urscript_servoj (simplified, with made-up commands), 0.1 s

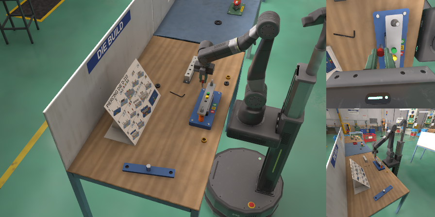R joints -5 9 112 -1 59 -85, 367 -43 177, 0 -1 -100, -100 0 0, 17. Torso joints 475. Base. Camera 82 1444 1493, 24 -65 -72, -95 -32 -2
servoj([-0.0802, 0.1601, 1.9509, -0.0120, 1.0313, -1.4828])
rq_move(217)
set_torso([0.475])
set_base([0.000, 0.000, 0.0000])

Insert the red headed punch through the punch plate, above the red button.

servoj([-0.2365, 0.0943, 1.9962, -0.0030, 1.0549, -1.3316])
rq_move(255)
set_base([0.000, 0.000, -0.0003])
